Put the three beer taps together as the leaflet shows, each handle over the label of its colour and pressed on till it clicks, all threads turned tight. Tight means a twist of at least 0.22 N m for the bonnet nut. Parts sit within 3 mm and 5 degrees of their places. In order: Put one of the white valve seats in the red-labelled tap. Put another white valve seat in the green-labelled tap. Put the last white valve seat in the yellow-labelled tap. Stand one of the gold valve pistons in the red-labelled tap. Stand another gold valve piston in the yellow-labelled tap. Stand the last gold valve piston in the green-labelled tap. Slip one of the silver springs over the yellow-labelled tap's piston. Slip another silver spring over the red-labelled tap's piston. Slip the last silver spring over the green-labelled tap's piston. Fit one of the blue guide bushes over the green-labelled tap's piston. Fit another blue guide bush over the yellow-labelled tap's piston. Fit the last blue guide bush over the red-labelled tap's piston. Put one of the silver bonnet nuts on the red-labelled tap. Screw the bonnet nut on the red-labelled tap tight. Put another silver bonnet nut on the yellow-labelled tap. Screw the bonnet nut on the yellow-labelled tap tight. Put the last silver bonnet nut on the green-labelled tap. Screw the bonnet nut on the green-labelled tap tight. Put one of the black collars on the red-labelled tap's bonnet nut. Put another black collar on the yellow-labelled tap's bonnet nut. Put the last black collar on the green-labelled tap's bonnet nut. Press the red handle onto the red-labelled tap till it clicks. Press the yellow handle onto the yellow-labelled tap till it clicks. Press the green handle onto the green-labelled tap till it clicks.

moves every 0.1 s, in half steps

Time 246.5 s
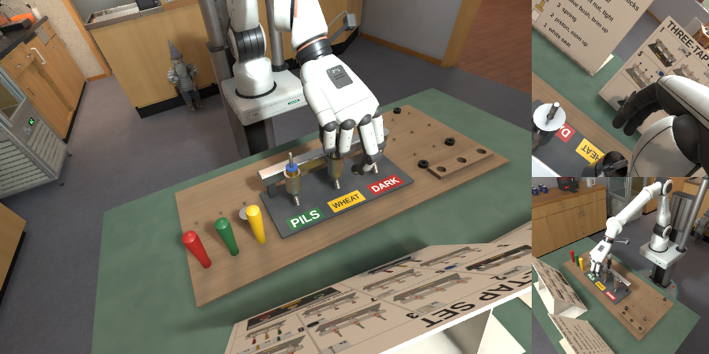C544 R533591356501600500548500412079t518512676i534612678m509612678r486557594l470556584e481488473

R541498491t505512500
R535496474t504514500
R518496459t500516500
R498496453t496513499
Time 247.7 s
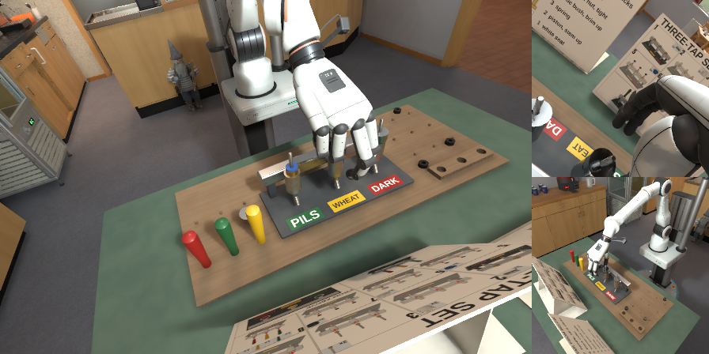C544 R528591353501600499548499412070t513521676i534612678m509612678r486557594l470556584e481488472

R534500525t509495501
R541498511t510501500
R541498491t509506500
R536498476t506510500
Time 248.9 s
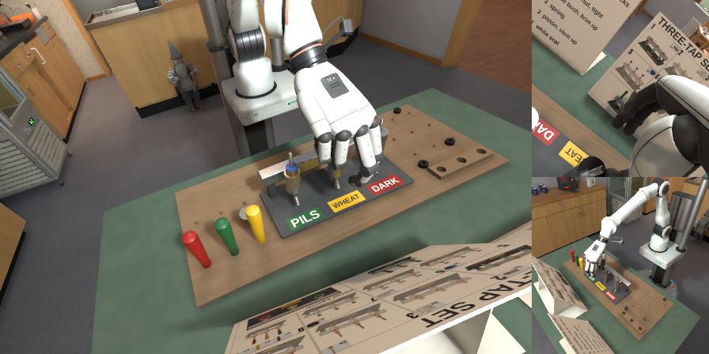C544 R529590348501600500548499412061t516530676i534612678m509612678r486557594l470556584e482490468

R506502546t502488501
R521500539t506491501
R534498525t509496501
R541498511t510501500
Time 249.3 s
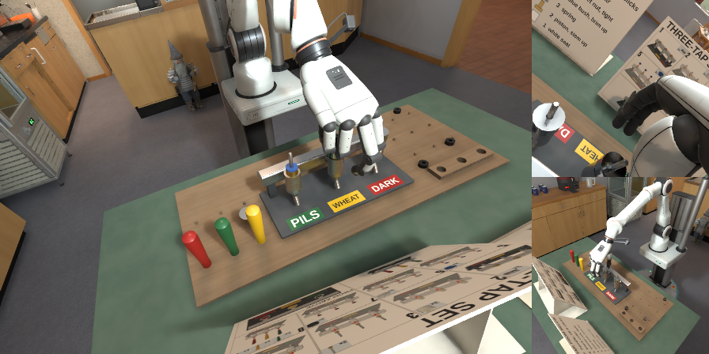C544 R533591356501600500548499412080t517511677i534612678m509612678r486557594l470556584e481488473

R541498493t509506500
R536498476t506510500
R518498461t502512500
R499496455t498513500
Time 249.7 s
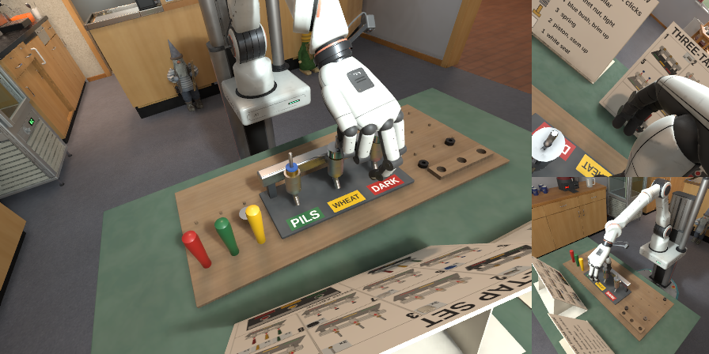C544 R539591350501600501547500412073t530518677i534612678m509612678r486557594l470556584e484490468

R475496460t495510500
R457498472t491505500
R448498497t490500500
R451500519t491494500
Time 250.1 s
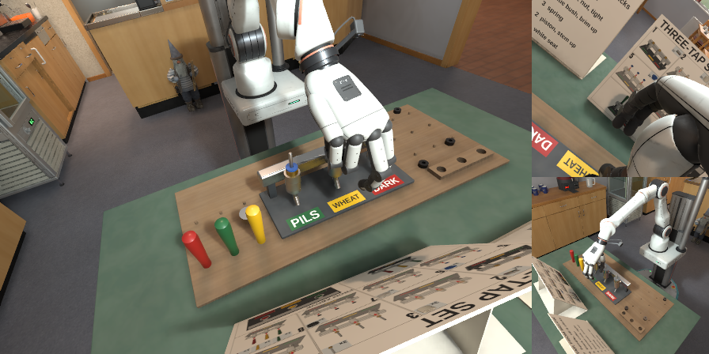C544 R531590346501600500548500412058t521533676i534612678m509612678r486557594l470556584e483491465

R467502536t494490500
R487502546t498487501
R506502546t501488501
R521500540t506490501
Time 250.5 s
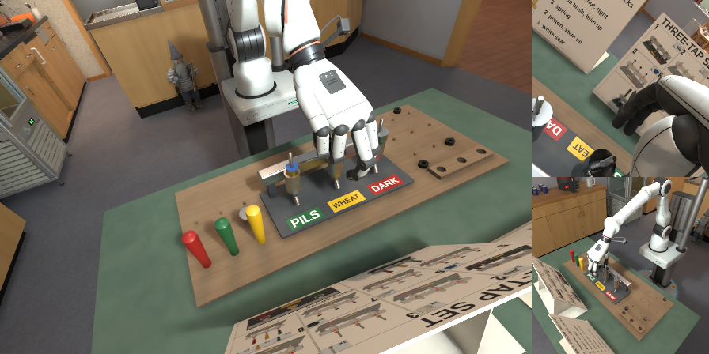C544 R528591353501600499548499412071t512520676i534612678m509612678r486557594l470556584e481488472

R534498525t509495501
R541498511t510501501
R541498493t509506500
R534498476t506510500
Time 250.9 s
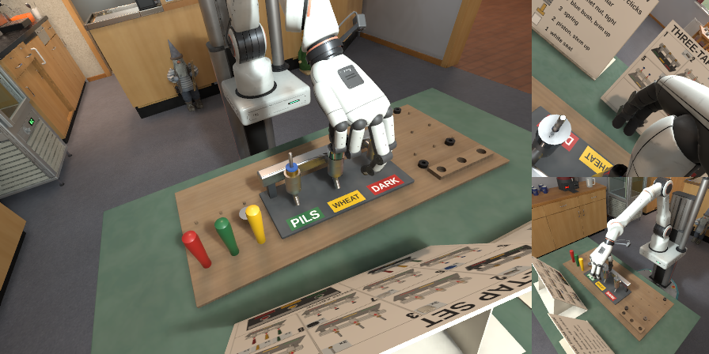C544 R537591355501600500548500412080t524511677i534612678m509612678r486557594l470556584e483488472

R518498461t503513500
R500496453t499513500
R475496460t495511499
R458498474t491505499
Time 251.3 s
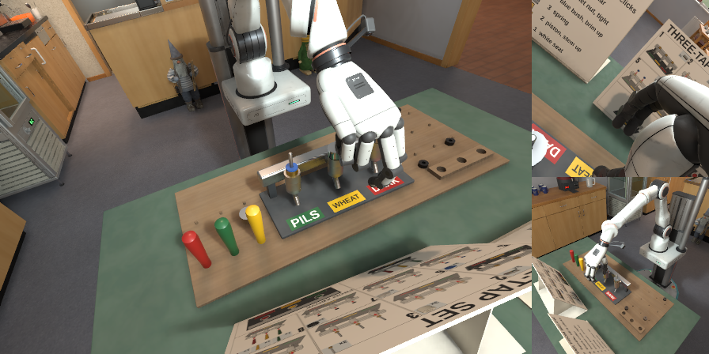C544 R537591346501600500547500412062t529529676i534612678m509612678r486557594l470556584e485491465

R450498496t490500500
R451500519t491494501
R465502536t494490501
R483502543t498487501
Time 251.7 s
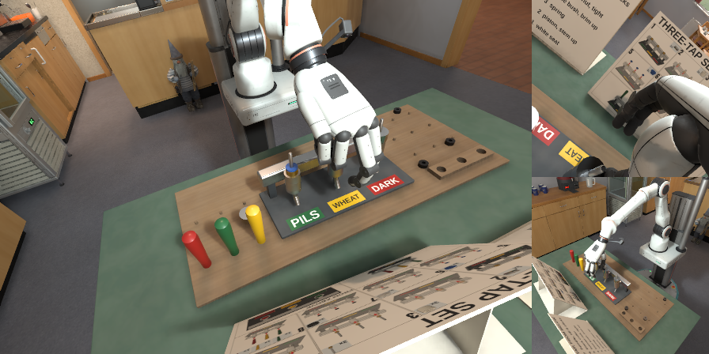C544 R528591349501600499548499412063t515528676i534612678m509612678r486557594l470556584e482490468

R495502532t501488501
Rt505490501
Rt507494501
Rt507498500
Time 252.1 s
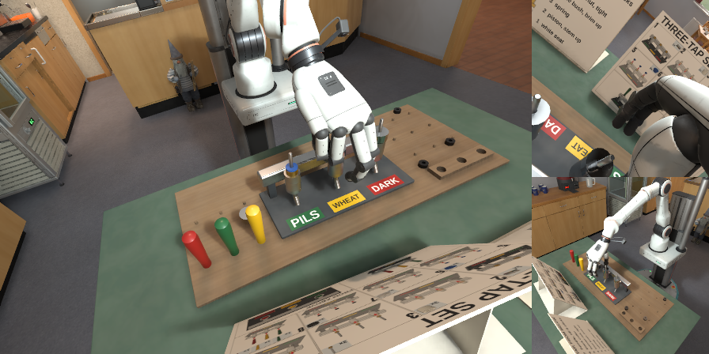C544 R528591352501600500548499412076t518515677i534612678m509612678r486557594l470556584e481489471

R501496506t506501500
R510498518t506503500
R521500530t505504500
R534500525t506506500
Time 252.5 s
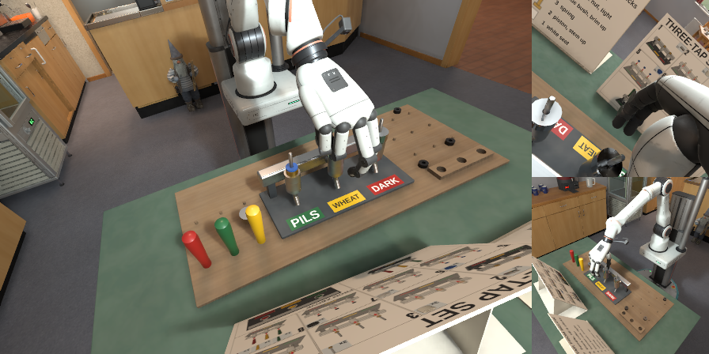C544 R531592356501600500548499412077t521514677i534612678m509612678r486557594l470556584e481488473

R543498511t505507500
R543498491t503509500
R537498472t501510500
R519498457t498509500
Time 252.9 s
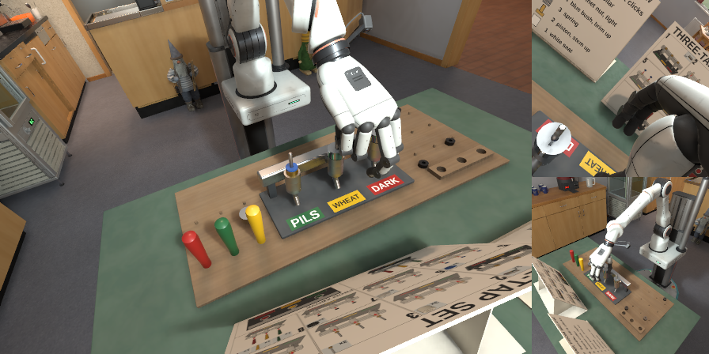C544 R540592353501600500548500412070t527521677i534612678m509612678r486557594l470556584e484489470

R498498451t496506500
R473498459
R455498473t495499500
R446498497t494496500
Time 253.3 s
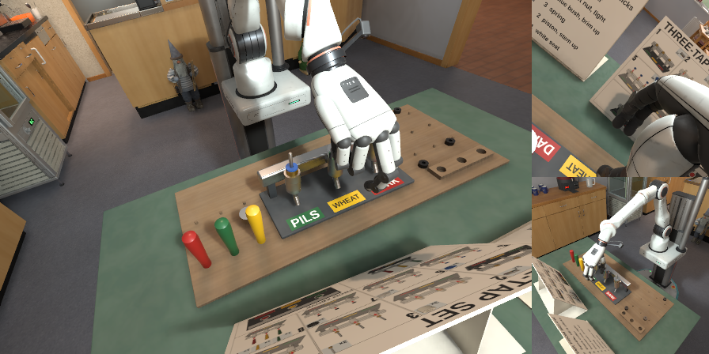C544 R535591345501600500548500412062t525529676i534612678m509612678r486557594l470556584e484492464

R449500519t494493500
R463502539t496490500
R482502551t500487500
R505500550t503489500
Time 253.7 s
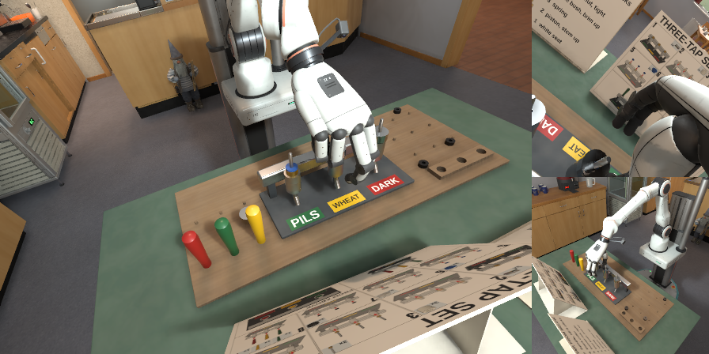C544 R528591352501600499548499412070t515521676i534612678m509612678r486557594l470556584e481489470

R518500545t506501501i500497500m500498500
R507496543t506501501i500495500m500492500
R489492545i500495500m500490500
R484494530i500495500m500496500
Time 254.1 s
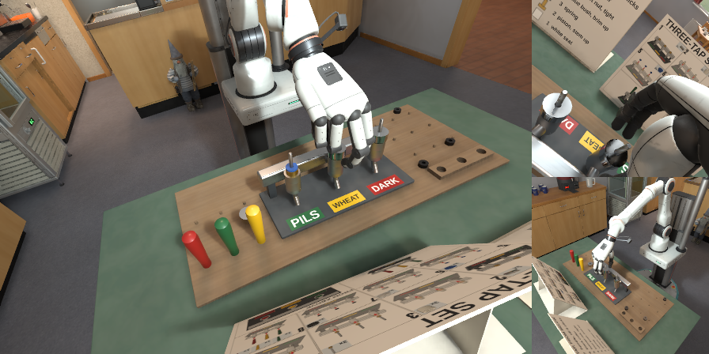C544 R528591361501600499548499412064t521520677i534607678m509604678r486557594l470556584e479487478

R490498512i500495500m500497500
Rt500504500i500499500m500499500r500500499
Rt500509499i500498499m500497499r500500497l501500498
Rt500505500i500498500m500499500r499500500l501500500
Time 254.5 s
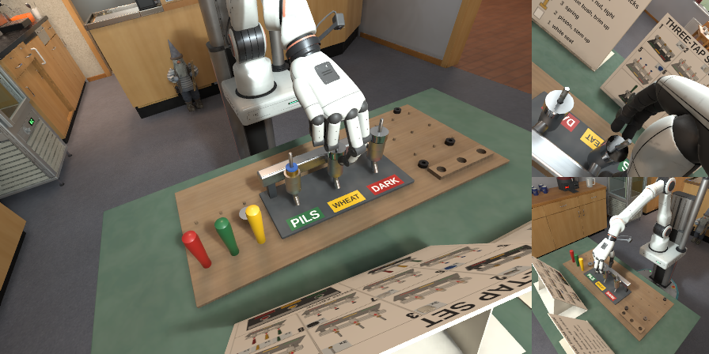C544 R528591361501600500548499412056t521525676i534603678m509602677r486557592l470556583e479486479

Rt500505500i500498500r500500501l500500501
Rt500504501
Rt500502500
Rt500502500i500498500m500499500
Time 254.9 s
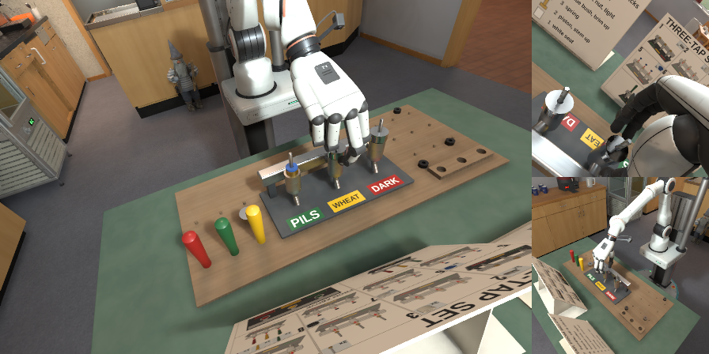C544 R528591361501600500548499412052t522529677i534602678m509602678r486557594l469556585e479486479

Rt500506500i500495500m500496500
Rt500505500
Rt500505500i500495500m500496500
Rt500505500i500495500m500496500
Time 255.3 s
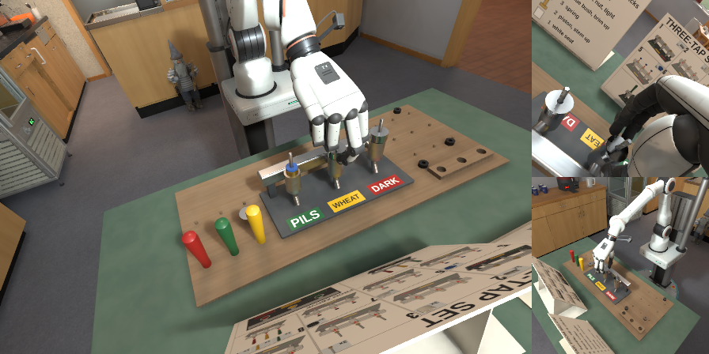C544 R528591361501600500548499412043t522534677i534597678m509598678r486557594l469556585e479486479

Ri500495500m500496500
Rt500505500i500495500m500496500
Rt500505500i500501500m500496500
Rt499500500i500501500m500496501
Rt500510498i499494499m500497499r500500498l501500498
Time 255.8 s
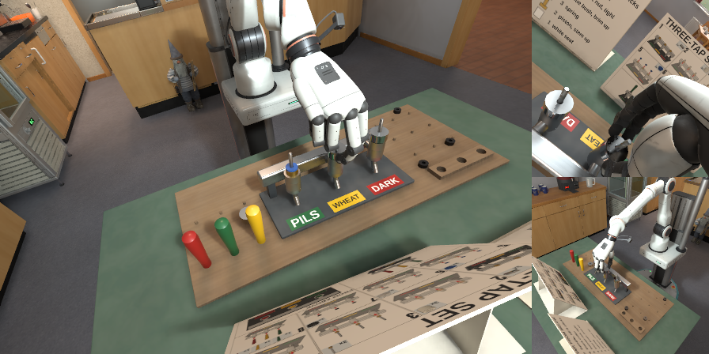C544 R528591361501600500548499412035t522538677i534595678m509594678r486557594l469556585e479486479

Rt501519494i498489497m500492496r500500496l501500496
Rt501520494i499489497r500500496
R498498502500504500500t501520494i499489497m500491496r500500496l501501496
R498498502500516500500t502522494i499487497m499489497r500500496l501501496
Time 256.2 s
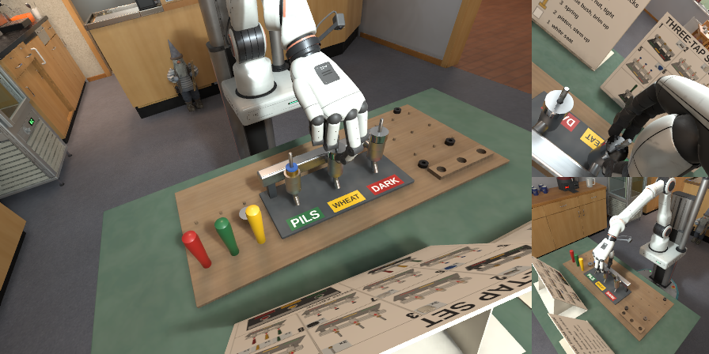C544 R528591361501600500547500412031t522540676i534593678m509593677r486557589l470556581e479486479

R500498502500528500500t502525493i498486497m499488496r500500496
R500498502500534500500t503527492i497485496m499487495r500501496l500501497
R498498502500536500500t505527492r499501496l500501497
R498498502500536502500t507527492r499501496l500501497
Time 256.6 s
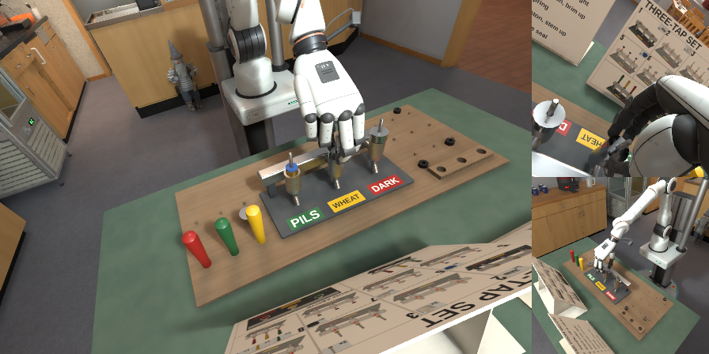C544 R528591362502600500528500404030t518541676i535591678m508592677r486557585l470557577e480486481

R498498500500536502500t507524493i497488496m500489496r499501496l500501497
R498498500500538502500t508527492i497486496m500487495l500501497
R498498500500538502500r500502498l500501498
R498498500500538502500t509527492
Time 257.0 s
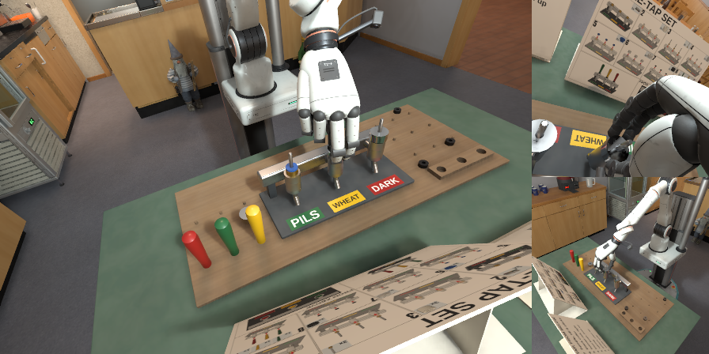C544 R528591362502600500498500400030t517541676i534591678m509592677r486559580l469559573e482486480

R498498500500536502500t510527492r500502499
R498498500498528502500
R498498502500520500500t512527492r499502499
R496498501500516500500
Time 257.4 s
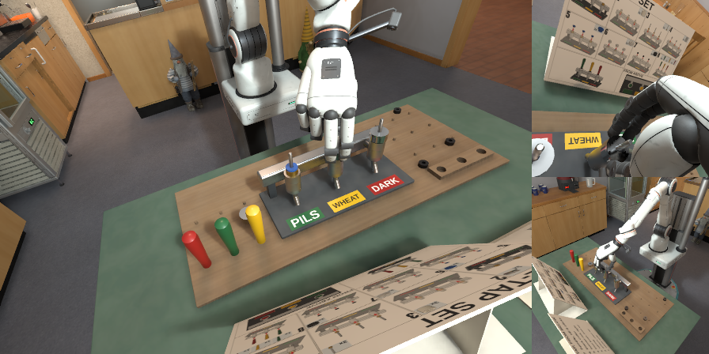C544 R528591362501600499479500402029t516541676i534591678m509592677r486560580l469559572e484487479

R498498500500498500500t514527492
hold
Rt515528492
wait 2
Rt512523494i497488497m499491497
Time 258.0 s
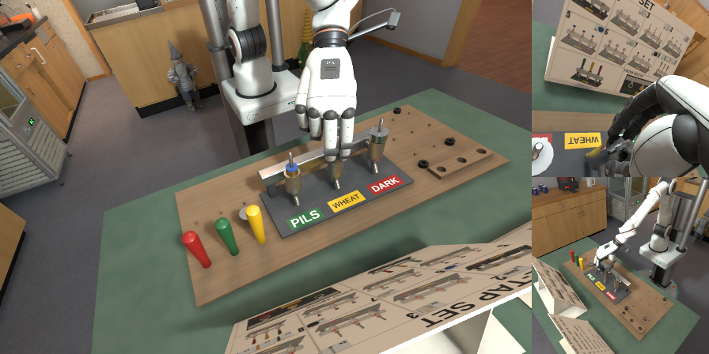C544 R528591362502600499480500402030t517541676i535591678m509592677r485561579l469559572e483487479

Rt505509498i499496499m500496499
Rt500499500i500501500m500501500
Rt500499500i500501500
Rt501498500i500502500m500502500
Rt501498500i500502500m500502500
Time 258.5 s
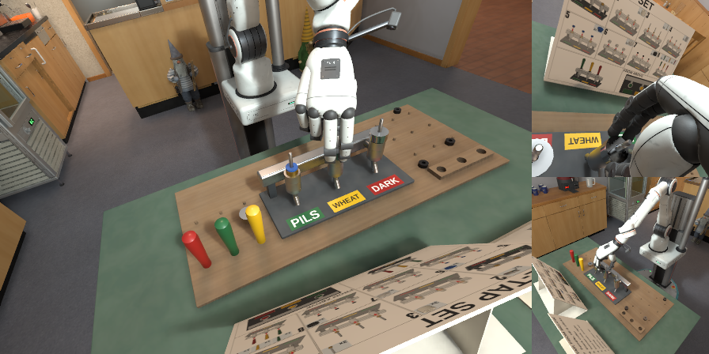C544 R528591362502600499479500402034t516538676i535593679m509594678r485561579l469559572e484487479

Rt502496500i500506500m500505500r500499501l500499501
Rt503495500i499506500m500506500r500498506l501498505
Rt503497500m500504500r500498505l500498504
Rt503499500r500498509l501498507
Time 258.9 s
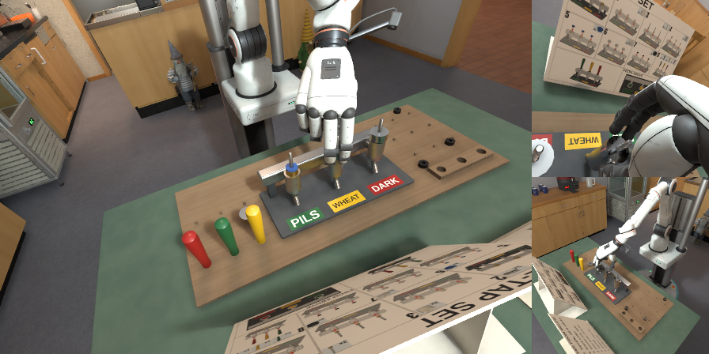C544 R528591361502600499478500402044t519534676i534599678m509599678r486559583l469558575e484487479

Rr500500506
Rr500500505l501500504
Rr500500503l501500502
Rr500500503l501500502
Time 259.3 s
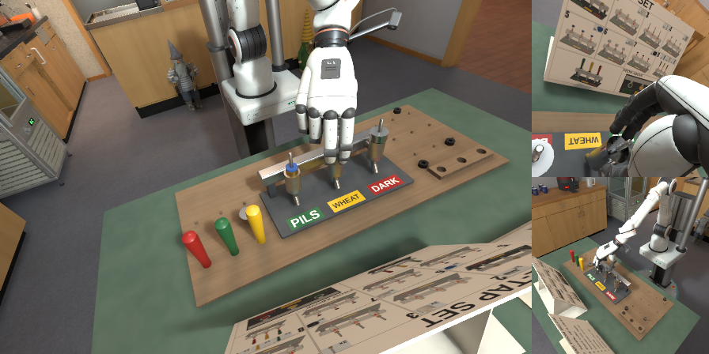C544 R528591362502600499478500402045t521534676i534600678m509600678r486558591l469556582e484487479

Rr500499502l500500502
R498498502r500499502l500500502
R498488502
R498476502l501499501
R498456500l501499501
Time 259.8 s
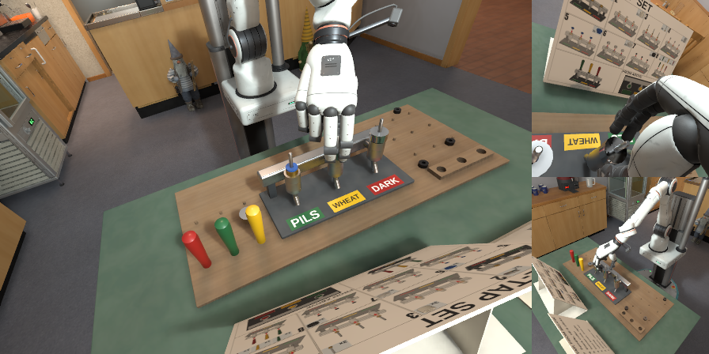C544 R528589362502600499478500402045t521534676i534600678m509600678r486557593l469556584e483486480

R496440501500502500500
R483426498500512500500
R468424493500524500500
R445444483500538500500
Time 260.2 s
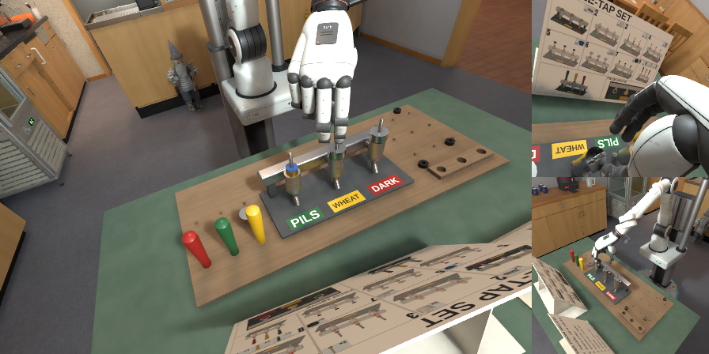C544 R525574361502600499470499405045t521534676i534600678m509600678r486557594l470555585e481486483

R428476479502550502500
R419500475502556502500
R417508475500556502500
R417516475501556504500
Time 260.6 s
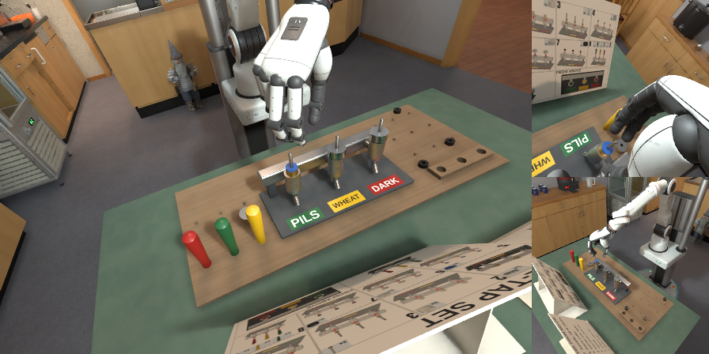C544 R509572356503600499435501424045t521534676i534600678m509600678r486557594l470555585e483487477

R417520477501556504500
R417526477500556502500
R417532477500556502500
R421546476501554504500
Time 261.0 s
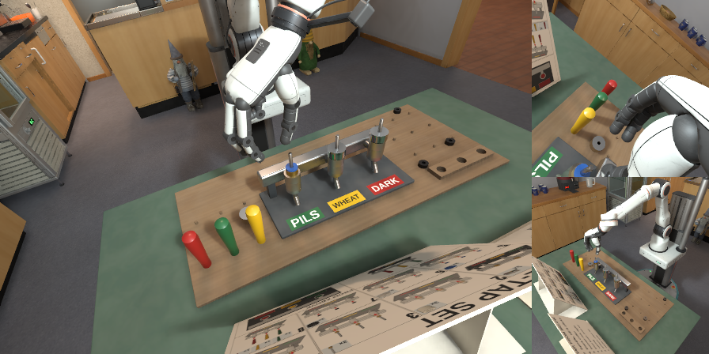C544 R493576351502600499412501452045t521534676i534600678m509600678r486557594l470555585e484491466

R425560477501554504500
R435574481500548502500
R446582485500540502500
R461588492500530502500
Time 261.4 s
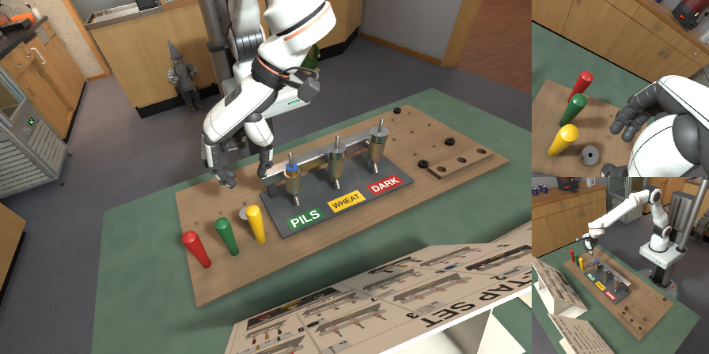C544 R477592346501600499400501491045t521534676i534600678m509600678r486557594l470555585e485499450

R474588495500522502500
R484574499500516502500
R492558500498510502500
R496538501498504500500
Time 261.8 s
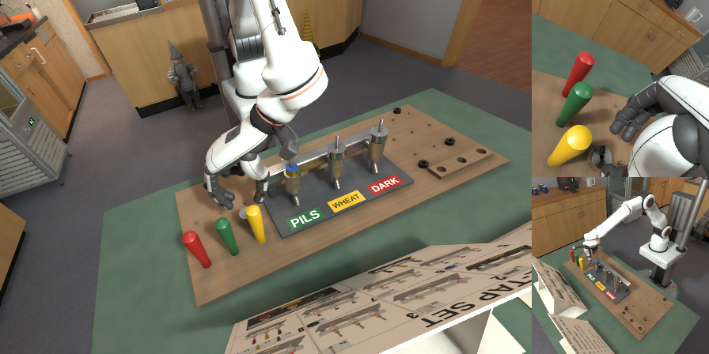C544 R473609345500600499400500505045t521534676i534600678m509600678r486557594l470555585e486505442

R498522502
R498508502
R500502502500500500500
hold
